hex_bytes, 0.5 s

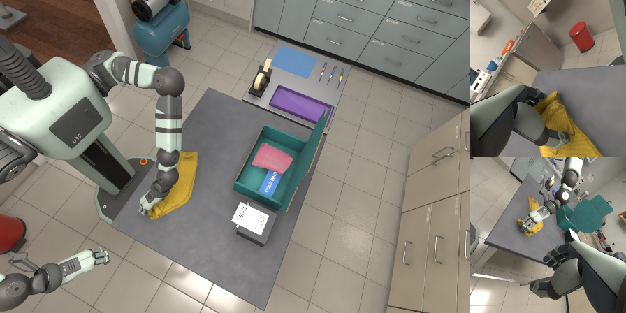R -370 774 34, 1 100 1, 82 -1 57, 40, tips 13 13 104, 17 66 105, 3 65 105, -10 66 102. L -264 916 245, 2 100 1, 82 -2 58, 57, tips 12 -2 104, 18 -71 105, 3 -72 105, -11 -72 102. Base. Camera 929, 5 89 44, 100 -5 0

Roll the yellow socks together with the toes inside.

80080080080080080080A80080080080080080080080080080080080080083B8028008008008217FF7BA80B7FF84A80080184E801801844800800800800
